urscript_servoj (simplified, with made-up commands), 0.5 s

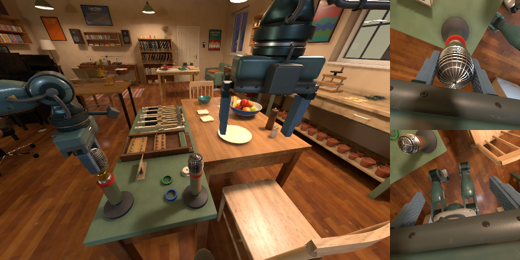R joints 137 32 -97 104 -47 98 -107, 339 -97 375, 0 0 -100, 0 -100 0, 110. L joints 132 69 -118 118 -72 93 161, 372 306 228, 1 -1 -100, -91 -42 0, 50. Torso joints 354. Base. Camera 119 5 504, 85 5 -53, 6 -100 0
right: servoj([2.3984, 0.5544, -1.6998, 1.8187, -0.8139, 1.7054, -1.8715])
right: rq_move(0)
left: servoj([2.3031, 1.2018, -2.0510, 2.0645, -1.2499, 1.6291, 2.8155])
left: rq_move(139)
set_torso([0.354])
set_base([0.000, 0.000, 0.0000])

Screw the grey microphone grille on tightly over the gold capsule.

left: servoj([2.2759, 1.2203, -2.0632, 2.0899, -1.2838, 1.6037, 2.8183])
left: rq_move(162)
